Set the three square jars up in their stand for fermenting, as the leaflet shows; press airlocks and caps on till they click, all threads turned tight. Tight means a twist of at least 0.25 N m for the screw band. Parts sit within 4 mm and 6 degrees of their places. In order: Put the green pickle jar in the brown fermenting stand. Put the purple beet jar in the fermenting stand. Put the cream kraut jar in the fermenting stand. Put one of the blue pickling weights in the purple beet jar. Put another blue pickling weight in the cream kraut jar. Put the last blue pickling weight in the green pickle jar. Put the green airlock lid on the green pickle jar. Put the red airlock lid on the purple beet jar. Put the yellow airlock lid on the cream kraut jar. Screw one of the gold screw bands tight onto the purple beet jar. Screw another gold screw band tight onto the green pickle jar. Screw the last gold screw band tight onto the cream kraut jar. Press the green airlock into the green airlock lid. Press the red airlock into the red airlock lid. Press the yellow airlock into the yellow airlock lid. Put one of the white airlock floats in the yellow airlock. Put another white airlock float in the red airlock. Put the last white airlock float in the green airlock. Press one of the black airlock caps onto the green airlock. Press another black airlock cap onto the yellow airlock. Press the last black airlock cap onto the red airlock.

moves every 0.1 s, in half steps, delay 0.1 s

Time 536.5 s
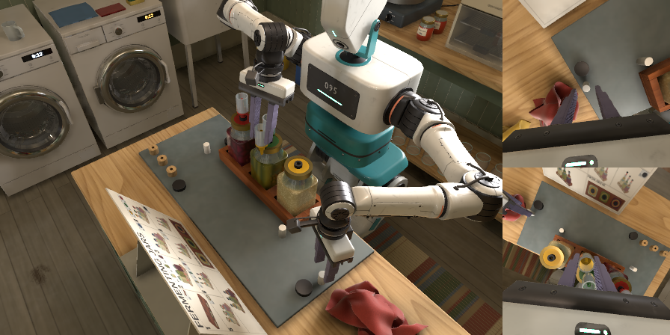C546 R502673438489599487418499558034e484624518 L535720370500600500472500596045e609660376

R601466450498490499500
R583474460498492499500
R547486477
hold
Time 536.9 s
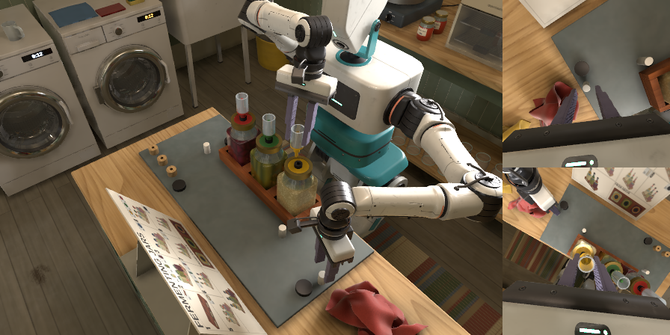C546 R523666428491598485414500552034e500620504 L535720369500600500472500596045e609660376

hold
R497500501500498500500
hold
hold
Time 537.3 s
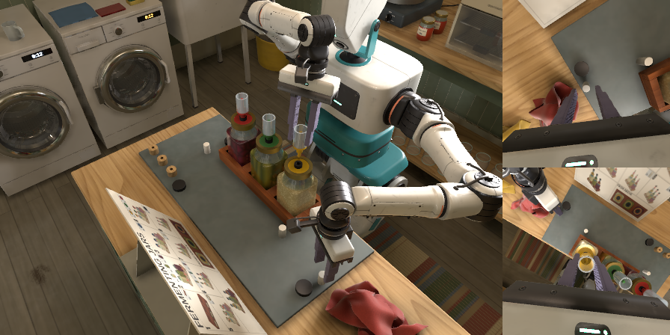C546 R523666428491598485414500551034e500620504 L535720370500600500472500596045e609660376

R500518500
R498536499
R498538499
R498532499
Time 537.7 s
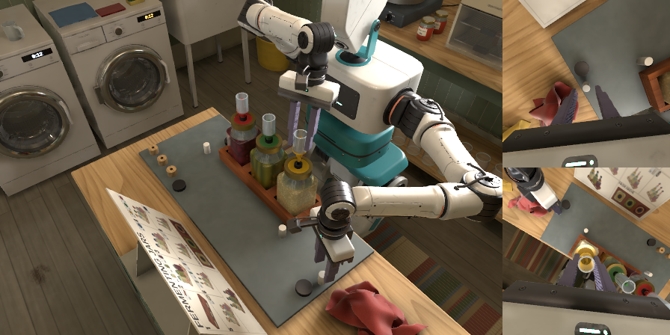C546 R522671428491598485414500551034e498621504 L535720370500600500472500596045e609660376

R500530500
R500530500
R500528500e495502502
R500524500
